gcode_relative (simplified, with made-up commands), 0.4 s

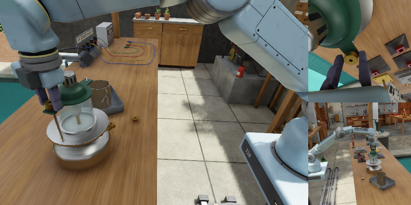R 719 27 235, 0 0 -100, -90 43 0, 33. Base. Camera 504 343 460, -1 -84 -55, -100 -2 5

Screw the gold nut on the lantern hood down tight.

G91 G1 X0.6 Y-11.5 Z-1.0 A-0.1 B0.1 C43.5 S33.1
